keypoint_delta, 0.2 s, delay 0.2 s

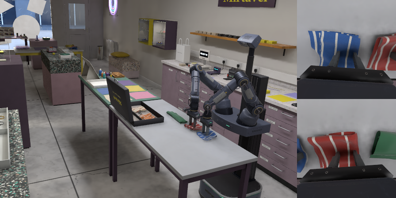R 401 909 2210, 0 100 0, -51 0 86, 42. L 479 908 2055, 0 100 -1, -35 1 94, 42. Base. Camera 1774, 1 30 95, 100 -4 0

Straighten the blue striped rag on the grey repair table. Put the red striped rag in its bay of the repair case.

R500503500494500511507500489 L500504499503499495497500511 B500500500
